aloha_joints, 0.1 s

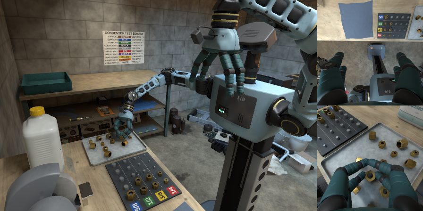R joints 81 84 -98 100 -57 38 -143, 522 -339 47, 49 53 -69, 72 -69 -1, 0, tips 19 -8 126, 19 3 125, -19 17 130, -19 -17 130. L joints 156 15 -132 59 -30 111 -59, 443 157 452, 0 0 -100, 0 -100 0, 112, tips 19 66 131, 19 -66 131, -19 -66 131, -19 66 131. Torso joints 713. Base. Camera 819 489 581, -49 -78 -38, -86 52 5
[2.719, 0.266, -2.307, 1.034, -0.524, 1.945, -1.028, 1.00, 0.019, 0.066, 0.131, 0.019, -0.066, 0.131, -0.019, -0.066, 0.131, -0.019, 0.066, 0.131, 1.414, 1.473, -1.709, 1.739, -0.988, 0.660, -2.496, 0.00, 0.019, -0.008, 0.126, 0.019, 0.003, 0.125, -0.019, 0.017, 0.130, -0.019, -0.017, 0.130, 0.713, 0.000, 0.000, 0.000]

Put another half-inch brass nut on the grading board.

[2.718, 0.268, -2.307, 1.034, -0.524, 1.945, -1.029, 1.00, 0.019, 0.066, 0.131, 0.019, -0.066, 0.131, -0.019, -0.066, 0.131, -0.019, 0.066, 0.131, 1.462, 1.459, -1.682, 1.836, -1.165, 0.654, -2.245, 0.17, 0.019, -0.018, 0.131, 0.019, 0.018, 0.131, -0.019, 0.017, 0.132, -0.019, -0.017, 0.131, 0.713, 0.000, 0.000, 0.000]
